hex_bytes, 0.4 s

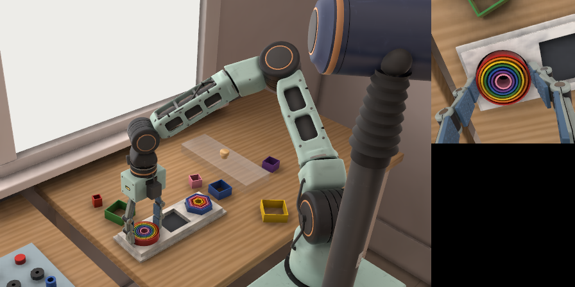R -125 925 1068, 0 100 0, 71 0 70, 75. Base. Camera 970, 3 52 85, 100 -7 0

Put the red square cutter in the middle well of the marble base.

8008017E080080080059D800800800
